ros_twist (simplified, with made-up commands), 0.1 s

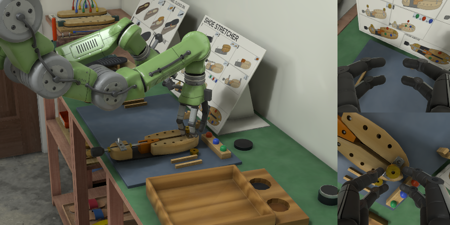R 596 -67 69, 0 0 -100, 80 60 0, 33, tips 18 -25 147, 18 24 147, -18 19 146, -18 -19 146. L 608 167 137, 61 26 -75, 40 -92 0, 28, tips 18 22 130, 18 -21 130, -18 -22 131, -18 22 131. Base. Camera -99 -1367 816, 39 82 -43, 91 -42 2

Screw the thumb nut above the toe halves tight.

right_twist: {linear: {x: 0.018, y: 0.032, z: 0.001}, angular: {x: 0.00, y: 0.01, z: 2.15}}
right_gripper: {position: 0.036}
right_thumb: {thumb_x: 0.000, thumb_y: 0.017, thumb_z: -0.009}
right_index: {index_x: 0.000, index_y: 0.000, index_z: 0.000}
right_middle: {middle_x: 0.000, middle_y: 0.013, middle_z: 0.004}
right_ring: {ring_x: 0.000, ring_y: -0.013, ring_z: 0.002}
left_twist: {linear: {x: 0.000, y: 0.000, z: 0.000}, angular: {x: 0.00, y: 0.00, z: 0.00}}
left_gripper: {position: 0.028}
left_thumb: {thumb_x: 0.000, thumb_y: 0.000, thumb_z: 0.000}
left_index: {index_x: 0.000, index_y: 0.000, index_z: 0.000}
left_middle: {middle_x: 0.000, middle_y: 0.000, middle_z: 0.000}
left_ring: {ring_x: 0.000, ring_y: 0.000, ring_z: 0.000}
cmd_vel: {linear: {x: 0.000, y: 0.000}, angular: {z: 0.00}}
